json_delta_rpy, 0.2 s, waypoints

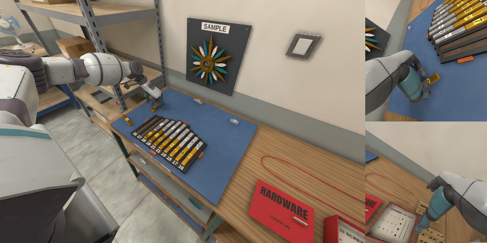R 556 -414 319, 0 0 -100, 100 0 0, 119, tips 21 -14 152, 30 130 154, 6 130 155. L 632 661 49, 9 17 -98, -42 90 11, 9, tips 24 -38 133, 26 -79 135, 9 -55 93. Base. Head 39 44. Camera 167 51 620, 56 45 -70, 63 -78 0

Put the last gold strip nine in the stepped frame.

{"right": {"position": {"x": 0.0, "y": 0.1, "z": 0.1}}, "left": {"position": {"x": 0.0, "y": 0.0, "z": -9.0}, "thumb": {"thumb_x": 0.1, "thumb_y": -0.1, "thumb_z": 0.0}, "index": {"index_x": -0.3, "index_y": 0.0, "index_z": -0.1}, "middle": {"middle_x": 0.0, "middle_y": 0.0, "middle_z": 0.2}}, "base": {"forward": 0.0, "left": 0.2, "turn_left": 0.0}}
